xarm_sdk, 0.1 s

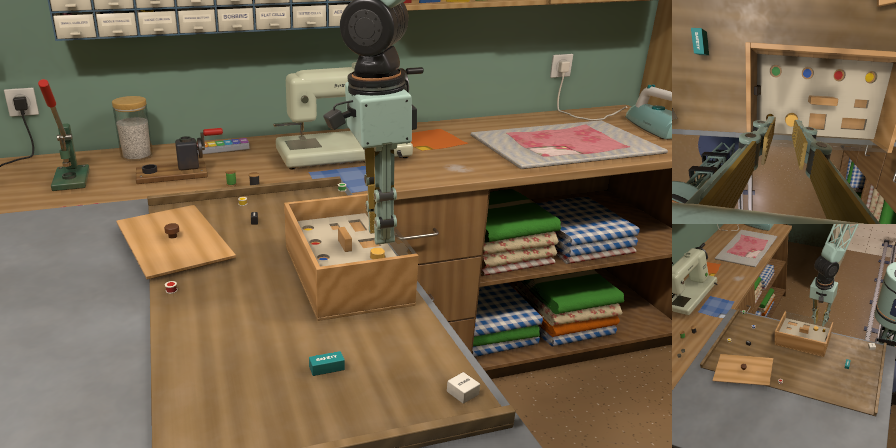R 496 -429 140, -6 0 -100, -8 -100 0, 32. Camera 826 510 622, -23 -87 -44, -97 26 0
arm.set_servo_cartesian([495.8, -428.7, 140.2, 179.8, 3.3, -4.4])
arm.set_gripper_position(155)

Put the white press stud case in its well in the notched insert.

arm.set_servo_cartesian([492.4, -374.0, 150.2, 180.0, 6.3, 0.1])
